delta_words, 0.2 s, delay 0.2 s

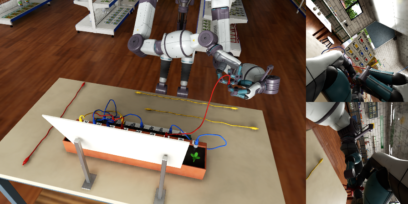R 396 617 838, -7 67 -74, 95 -18 -26, 0, tips 23 40 133, 28 66 135, 9 55 79. L 388 631 849, -96 0 28, 28 -1 96, 0, tips 26 -44 133, 29 -71 135, 9 -56 79. Base. Camera 861, 3 66 75, 100 -4 0

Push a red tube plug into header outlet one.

R right 0 tipaway 0 close 1t503516493i503486491m500500500 L right 0 tipaway 0 open 4t500504500i500495500m500501501 B500500500
